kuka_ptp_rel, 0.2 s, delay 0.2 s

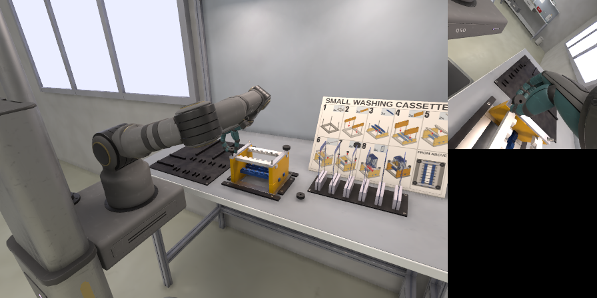R joints 86 73 87 97 -36 82 -86, 406 -122 137, 0 0 -100, -3 100 0, 19, tips 12 21 106, 18 52 104, 4 54 103. Torso joints 569. Base. Camera -281 -596 502, 74 54 -40, 56 -82 -8

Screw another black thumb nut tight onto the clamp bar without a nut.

PTP_REL {A1 -0.34, A2 0.04, A3 -0.12, A4 -0.30, A5 -0.02, A6 -0.03, A7 0.00}
GRIP(4.4)
